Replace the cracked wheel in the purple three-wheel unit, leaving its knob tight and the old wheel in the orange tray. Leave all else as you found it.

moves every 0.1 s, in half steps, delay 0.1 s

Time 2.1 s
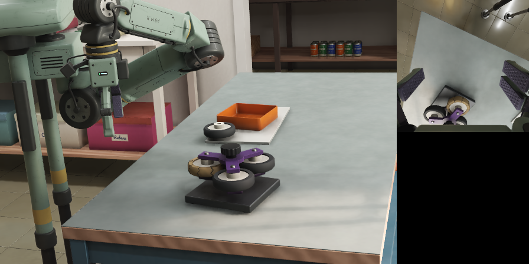C518 R446599574500600500492500600120e494573643

R530488502500530500500e503498513
R544482503500536500500e503490526
R555476505500536500500e504494525
R561476505500536500500e503490529
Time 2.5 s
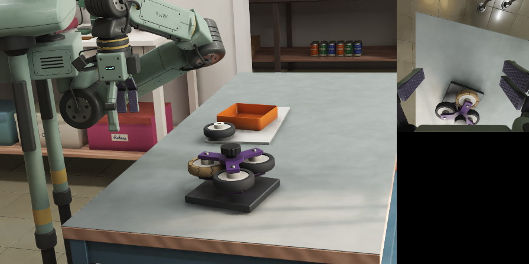C518 R457595575500600500521500598120e495572646

R562478504500536500500e503492526
R562480504499536498500e505500519
R563482505499536498500e503498520
R562484504502534499500e499488524
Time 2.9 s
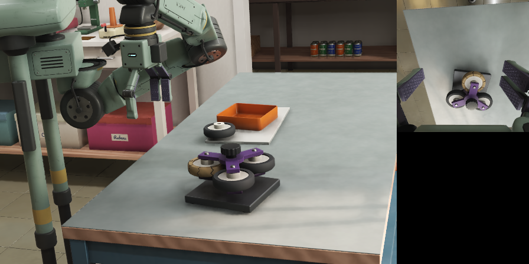C518 R471590576500600500546500589120e496572652

R565484504502536499500e496484521
R563488505499536498500e498488522
R565492504499536498500e498490522
R565494504499536498500e498490517
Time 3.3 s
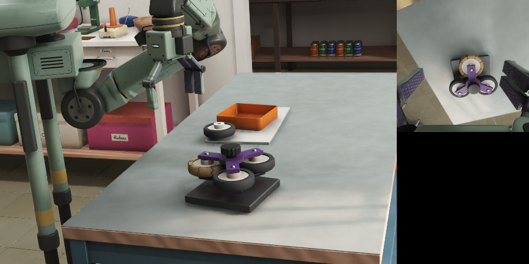C518 R483588577500600500566500575120e495569656

R561494505500534500500e498492514
R552496504500536500500e499494508
R537500501500534497500e498496504
R518500501500520497500
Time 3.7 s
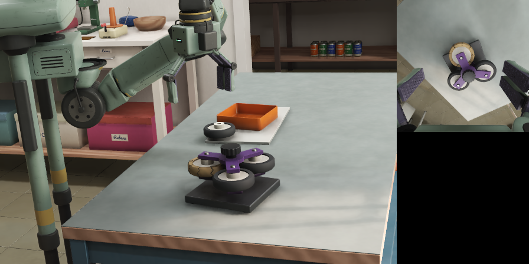C518 R495587578500600500584500555120e495568658

R506500501
hold
hold
R505508493500504500460
R513518487500510500460
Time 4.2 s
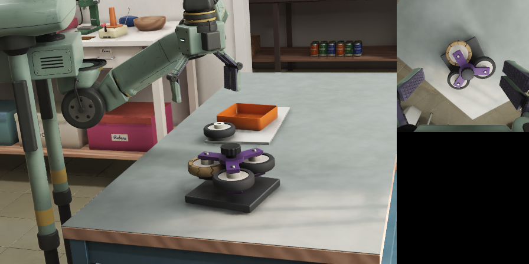C518 R495587578500600500585500552120e495568658

R522530477500510500460
R530538471500510500460
R533544468500510500460
R532544466500512500462
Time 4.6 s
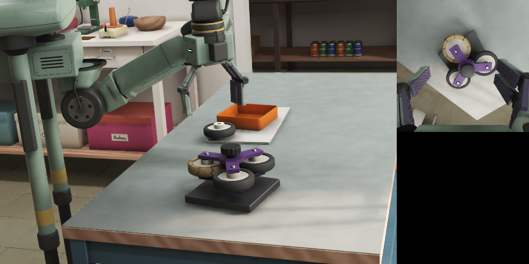C518 R502596572500600500590500544092e497573653

R526532474499510498500
R517522483499510498500
hold
R502502499
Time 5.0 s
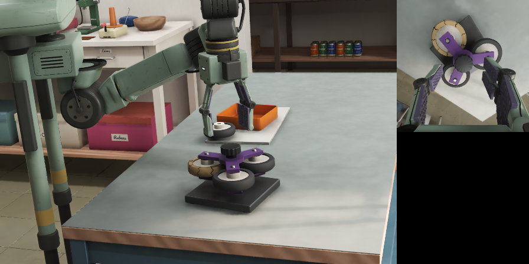C518 R506601568500600500592500538063e498576650

hold
hold
R502512499498502501500
R500524497498506501500
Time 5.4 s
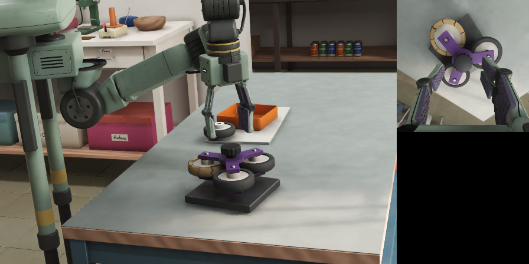C518 R506601568500600500593500538063e498577650

R502534499500508500500
R500536500500506500500
R500534500
R500526500
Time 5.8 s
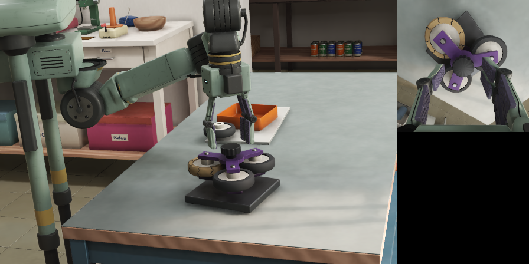C518 R506608567500600500594500534063e500581652

R500516500
hold
hold
hold
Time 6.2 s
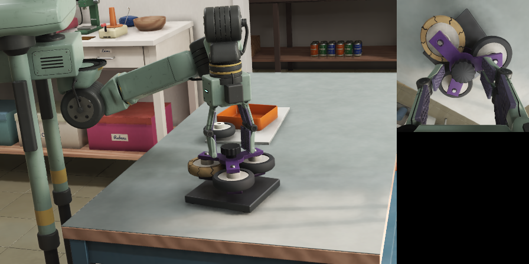C518 R506611567500600500594500534063e500582652

R500500500500500500463
hold
hold
hold
hold
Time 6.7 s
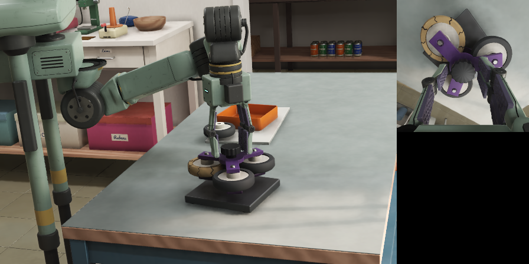C518 R506611567500600500594500534039e500582652

hold
hold
hold
R500502500
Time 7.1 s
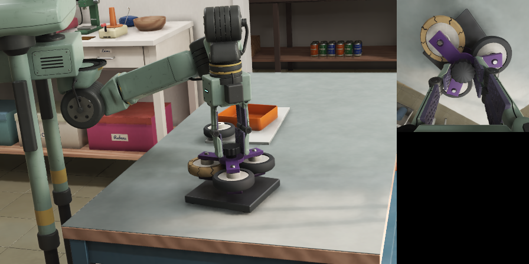C518 R506611567500600500594500534037e500582652

R500506500
R500508500500490500500
R500510500500468500500
R500510500500440500500
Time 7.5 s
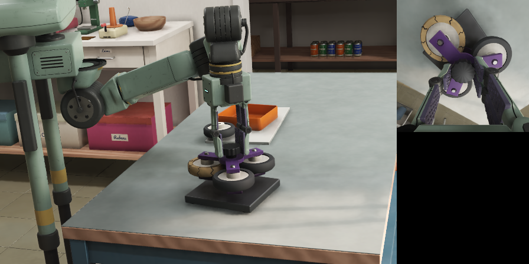C518 R506611567500600499592500539037e500581652

R500510500500410500500
R500510500501394502500
R500508500501388502500
R500508500501388502500
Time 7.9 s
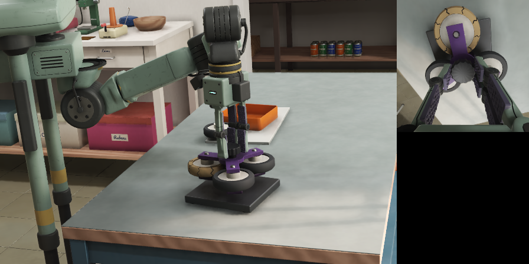C518 R506611567500600499547500588037e499577654

R500506500501390502500
R500504500501388502500
R500502500498388501500
R500502500498388501500
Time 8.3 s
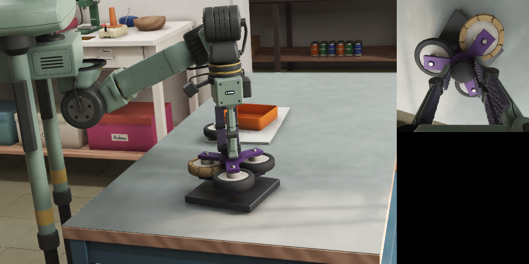C518 R506611567501600500467500594037e497572655

R500500500498388501500
R500500500498390501500e497494503
R498498501500392500500
R498498501500392500500e503504500
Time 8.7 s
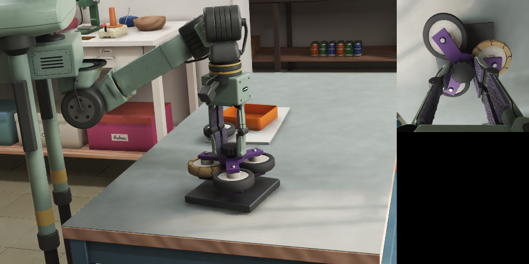C518 R506611567500600500408500538037e495569655

R498498501498390501500
R498498501498390501500e503504500
R498498501500390500500e501504502
R498498501500390500500e500502500
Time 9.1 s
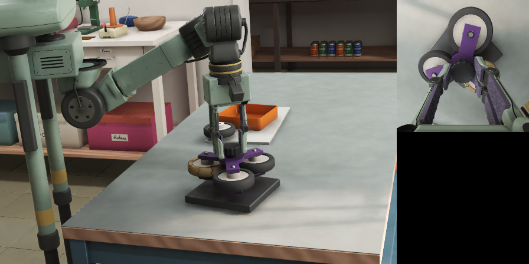C518 R506611567500600500414500448037e496570655

R498498501500390500500e502502499
R498498501498390501500
R498498501498390501500e503504500
R498498501498390501500
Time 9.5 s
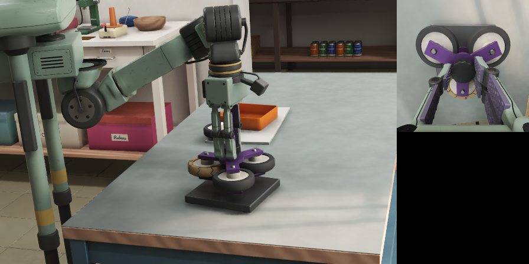C518 R506611567501600500470500405037e496570655

R498498501498388501500e503504500
R498498501498390501500e503504500
R498498501498392501500e501502502
R498498501498390501500e503504503
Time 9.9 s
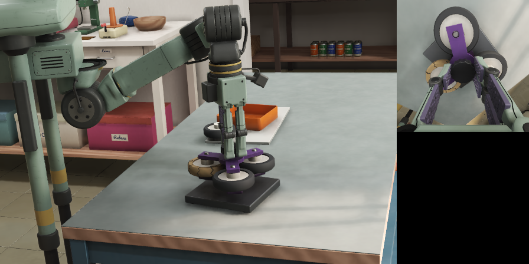C518 R506611567500600500551500414037e496570655

R498498501498390501500
R500498500500416500500
R500498500500460500500
hold
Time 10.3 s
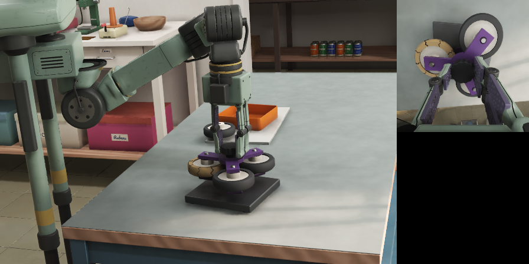C518 R506611567500600500594500467037e495568655

hold
hold
hold
R500500500500500500512
hold
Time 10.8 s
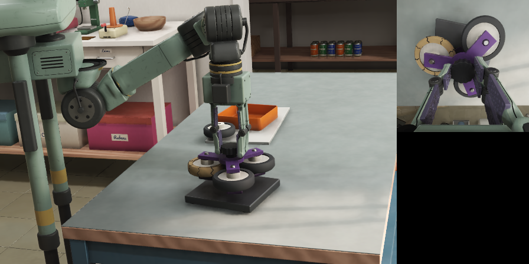C518 R506611567500600500594500467038e495568655

hold
R500500500
hold
hold
R500500500500524500500
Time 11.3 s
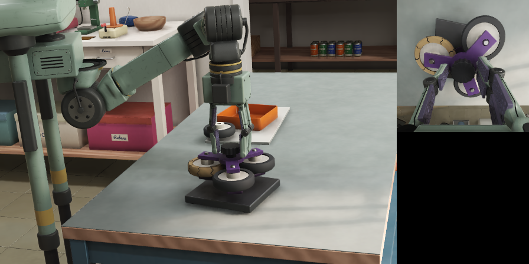C518 R506611567500600500594500467049e495568655

R500500500500568500500
R500500500500598500500
R500500500500606500500e513530494
R499500498500608500500
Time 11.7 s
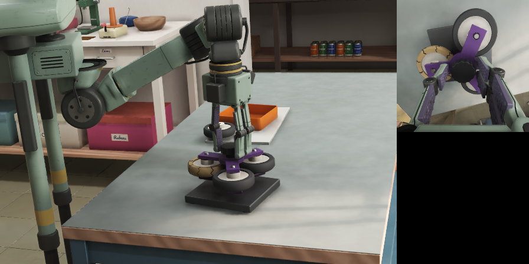C518 R506611567500600500556500417049e497573654

R500502500500606500500
R500500500499608498500
R498500501499608498500
R500500500500608500500
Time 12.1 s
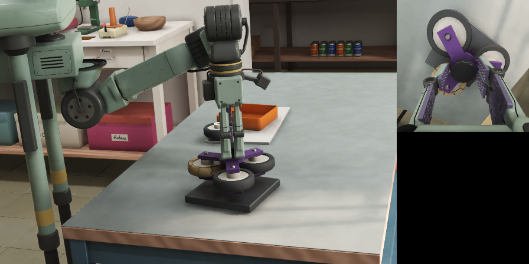C518 R506611567500600499488499401049e499577654

R500500500502606499500
R500500500500606500500e502504499
R500500500500608500500
R500500500500608500500
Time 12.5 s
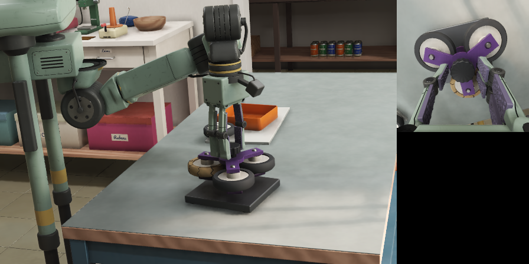C518 R506611567500600500414500449049e500580653

R500502500500606500500e500500500
R500500500500608500500e495488504
R500498500500606500500
R500500500500606500500
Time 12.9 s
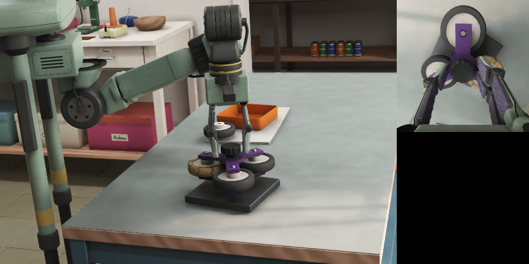C518 R506611567500600500402500518049e500580652

R500502500500604500500e498492504
R500500500499608498500
R500498500499608498500
R500502500500608500500e500500500
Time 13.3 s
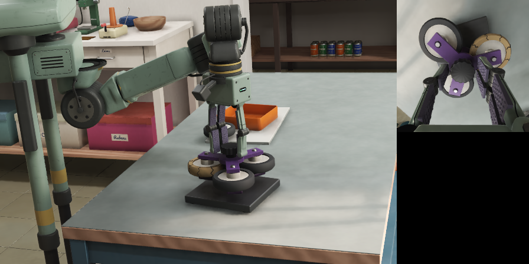C518 R506611567500600499454501589049e500580653

R500502500500608500500e497492503
R500498500500606500500
R500500500500608500500e502504499
R500500500500608500500e498494501
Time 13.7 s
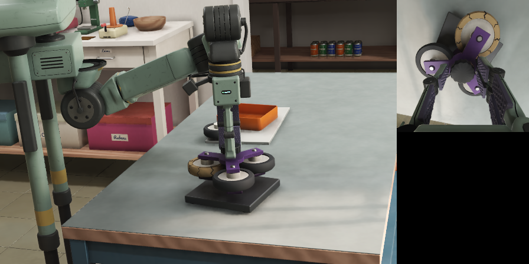C518 R506611567500600500533501594049e500580653

R500500500502606499500
R500500500500610500500
R500500500500606500500
R500500500500582500500
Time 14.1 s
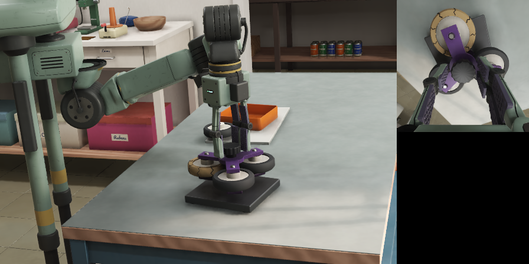C518 R506611567500600500591500541049e500582652

R500500500500540500500
R500500500
hold
hold
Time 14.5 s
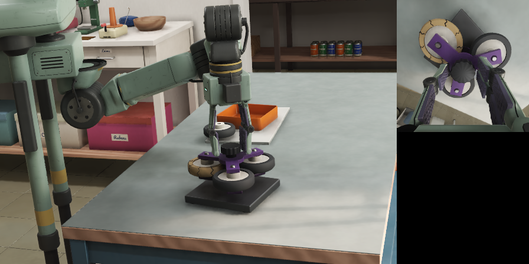C518 R506611568500600500597500524049e501583652

R500500500500500500477
hold
hold
hold
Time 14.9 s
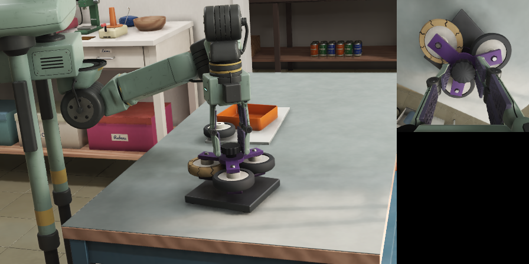C518 R506611568500600500597500524038e501583652

hold
hold
hold
hold
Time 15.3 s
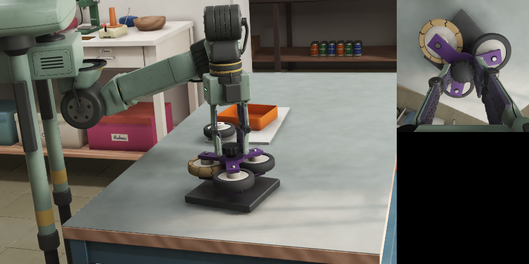C518 R506611568500600500597500524037e501583652

R499500498500474500500
R499500498500430500500
R500498500500400500500
R500498500500394500500
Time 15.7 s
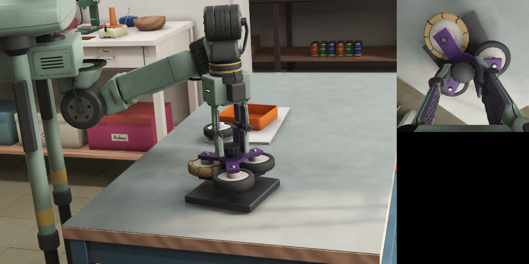C518 R506611567500600500571500571037e500581652

R500496500500392500500
R500496500500390500500
R500496500500392500500
R500496500500390500500
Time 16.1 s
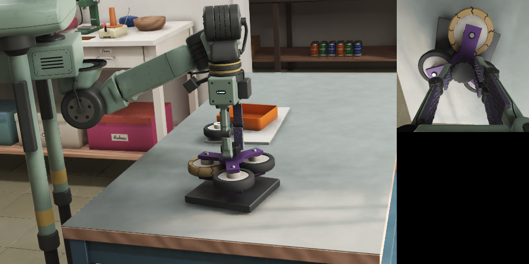C518 R506611567500600500505500600037e498576654

R500496500500392500500
R500496500500390500500
R500496500500390500500
R501496502500390500500
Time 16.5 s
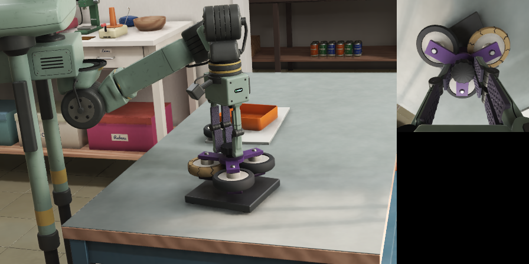C518 R506611567500600500430500572037e496571655

R501496502500392500500e497492503
R500496503500390500500
R498496501500388500500e503504500
R498496501500392500500
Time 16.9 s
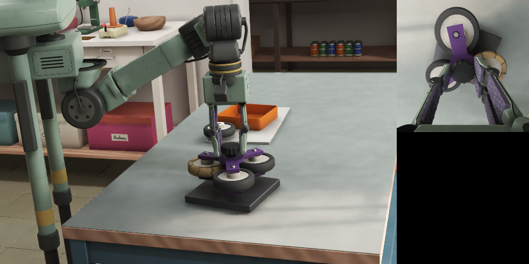C518 R506611567500600500400500497037e496570655

R498496501500392500500e500504500
R498496501500392500500e501504502
R498496501500390500500e500500500
R498496501500392500500e500500500
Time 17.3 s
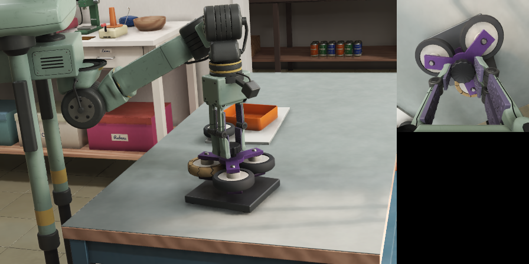C518 R506611567500600500444500417037e496570655

R498496501500392500500
R498496501500392500500e501502502
R498496501500390500500
R498496501500394500500e502504499
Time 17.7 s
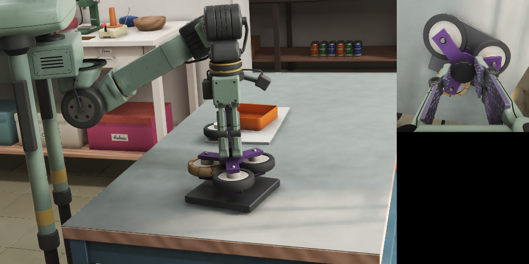C518 R506611567500600500522500403037e496569655

R497496500500392500500e501506502
R497496500500392500500
R497496500500390500500
R497496500500392500500e498498501
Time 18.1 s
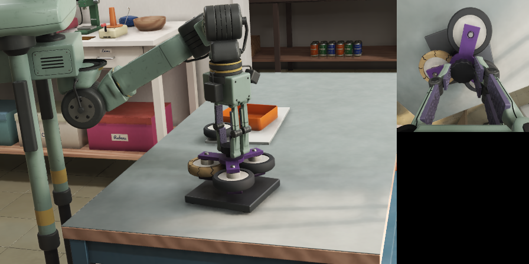C518 R506611567500600500581500442037e494567655

R497496500500416500500
R499496498499458498500
hold
hold
